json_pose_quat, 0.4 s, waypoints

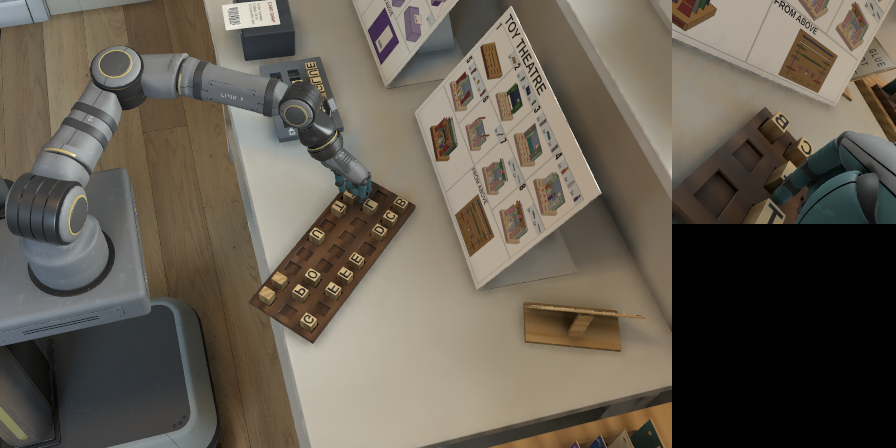R 576 19 32, 0 0 -100, 66 -75 1, 16, tips 13 19 105, 13 59 106, 6 36 62. Base. Camera 290 -796 1255, 16 52 -84, 97 -26 3
{"arm": {"position": [0.576, 0.019, 0.032], "rotation": [0.002, 0.936, 0.351, 0.001], "gripper": 0.016, "thumb": [0.013, 0.019, 0.105], "index": [0.013, 0.059, 0.106], "middle": [0.006, 0.036, 0.062]}, "base": [0.000, 0.000, 0.000]}

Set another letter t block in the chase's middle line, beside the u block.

{"arm": {"position": [0.576, 0.019, 0.031], "gripper": 0.008, "thumb": [0.013, 0.024, 0.105], "index": [0.013, 0.052, 0.106]}}
